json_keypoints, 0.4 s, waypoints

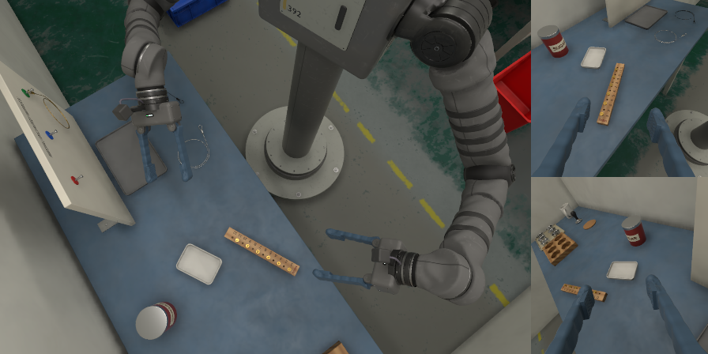R 547 -85 197, 62 59 -52, 54 -80 -26, 76. L 477 315 166, 30 -71 -64, -95 -24 -19, 83. Camera 576 207 924, -21 -14 -97, -59 81 1
{"right": {"points": [472.3, -155.7, 259.4, 520.6, -46.8, 209.2, 572.8, -123.5, 184.7]}, "left": {"points": [440.4, 399.5, 243.1, 427.4, 302.3, 156.8, 525.8, 327.0, 175.9]}}

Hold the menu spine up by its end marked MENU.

{"right": {"points": [475.8, -70.9, 269.5, 531.2, 24.6, 203.0, 571.2, -58.2, 183.8]}, "left": {"points": [507.4, 384.9, 208.2, 478.3, 302.2, 111.7, 578.4, 319.8, 120.3]}}
